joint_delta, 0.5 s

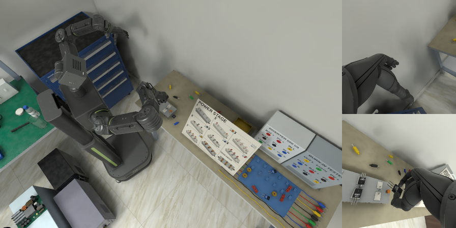R joints 132 42 -131 133 70 -75 104, 443 -178 160, -5 -11 -99, 96 -27 -2, 8, tips 15 24 91, 15 53 91, 5 38 54, -8 35 49, -18 34 45. L joints 147 78 -118 119 90 -81 40, 449 331 312, 0 0 -100, -100 0 0, 81, tips 13 10 103, 18 -89 104, 3 -90 105, -11 -90 102, -24 -88 86. Torso joints 676. Base. Camera 174 -789 1211, 22 42 -88, 82 -56 -7

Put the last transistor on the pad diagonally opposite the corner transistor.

R456301414329674491802492t500503499i501496499m500500500r500500500l500500500 L500501500501500500500500 B500500500
